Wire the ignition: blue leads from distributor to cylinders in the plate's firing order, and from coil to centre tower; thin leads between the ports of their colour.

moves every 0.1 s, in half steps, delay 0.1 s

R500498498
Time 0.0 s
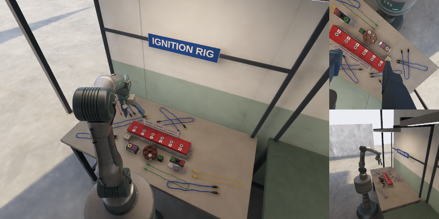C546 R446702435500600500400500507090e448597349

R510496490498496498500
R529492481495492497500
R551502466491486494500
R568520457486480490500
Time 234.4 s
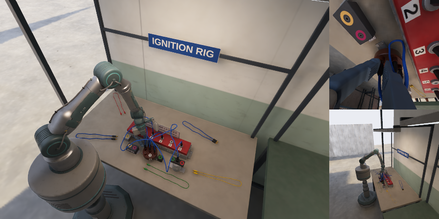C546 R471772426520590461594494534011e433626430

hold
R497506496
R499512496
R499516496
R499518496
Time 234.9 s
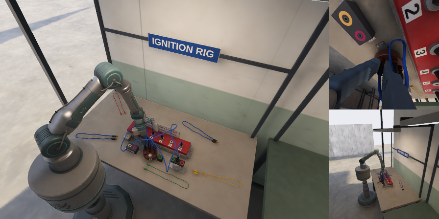C546 R471773426520590461594494534011e433626430

R499524494
R499526494
R499522494
hold
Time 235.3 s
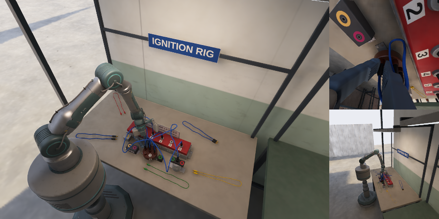C546 R471775426520589460594494534011e434628431

hold
hold
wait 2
R499512496
R499506496
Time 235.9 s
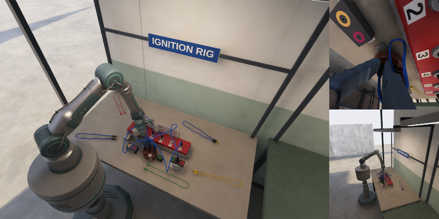C546 R471775426520589460594494534011e434629431

R500500498
R500494498
hold
hold
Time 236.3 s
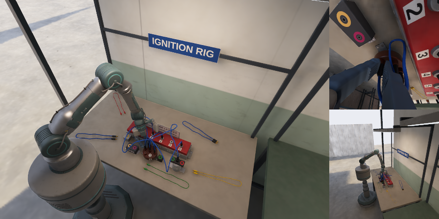C546 R471775426519590461594495534011e434628430

hold
R500496498
R500498498500500498510
R500498498500500498508
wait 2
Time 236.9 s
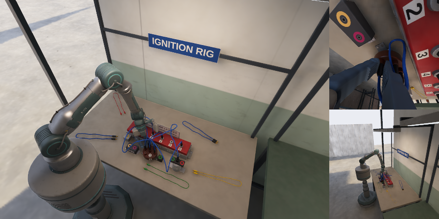C546 R471775426520590461594494534019e434628430

R498496498
R498488500
R500480500
R498468502
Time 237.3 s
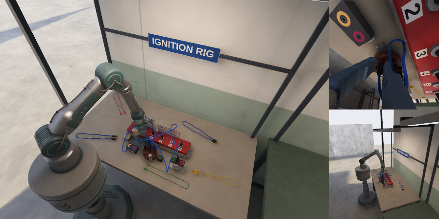C546 R471774426520590461594494534020e434627430

R497456505
R497444505
R498434500498498500500
R500422498496494503500
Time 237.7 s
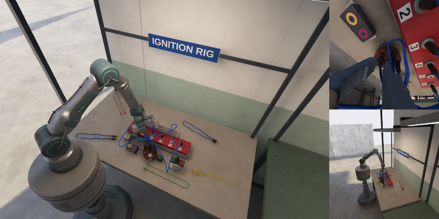C546 R471765427520590461594494534020e430621428

R500410498497490505500
R500404498495486505500
R500402498493482505500
R500410498491480506500
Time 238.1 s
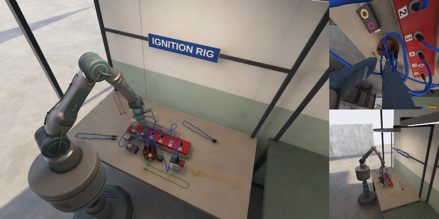C546 R471748427521589460591498542020e423610422

R500422498491482506500
R498452498493490505500
R498478498
hold
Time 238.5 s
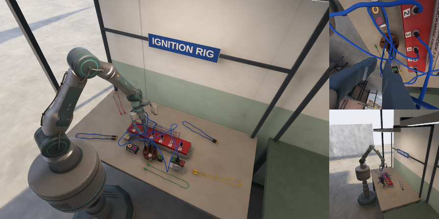C546 R471735427521588458586503551020e416602416

R500498498500500498500
hold
hold
hold
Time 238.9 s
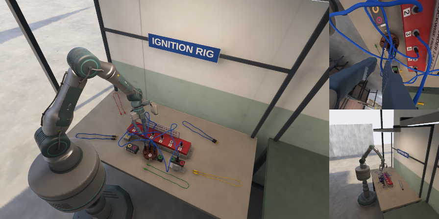C546 R471735427522588458586503551020e416601416

hold
hold
hold
hold
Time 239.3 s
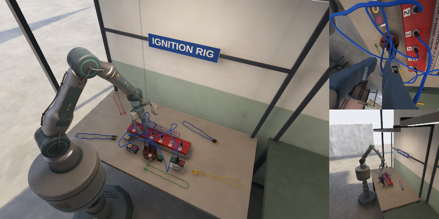C546 R471735427522588458586503551020e416601416

hold
R496464499496492503500
R496432499495484505500
R490418502491476508500
